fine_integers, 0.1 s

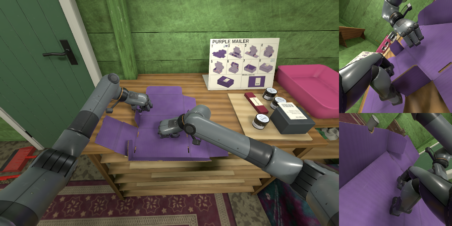R 549 17 4, 25 12 -96, 2 99 13, 7, tips 14 20 106, 25 42 64, 6 44 75, -13 40 67. L 675 116 48, 22 -26 -94, 3 96 -26, 11, tips 14 -15 108, 25 -42 64, 6 -44 75, -13 -40 67. Base. Head 0 45. Camera 127 0 581, 71 0 -70, 0 -100 0
54888,1695,417,470,28831,1847,657,1356,1990,10600,2472,4192,6418,560,4403,7494,-1311,4034,6687,67477,11582,4804,19,28928,-3925,1124,1426,-1514,10785,2473,-4200,6409,560,-4375,7491,-1312,-4039,6671,0,0,0,11,7846

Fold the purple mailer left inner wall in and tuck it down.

54830,1414,-1552,483,28986,2092,1135,1722,1508,10783,2429,4144,6465,560,4400,7429,-1310,4031,6619,66214,11557,5840,-38,29024,-3959,1075,1717,-1539,10741,2429,-4146,6464,560,-4375,7499,-1311,-4035,6602,11,3,4,14,7843
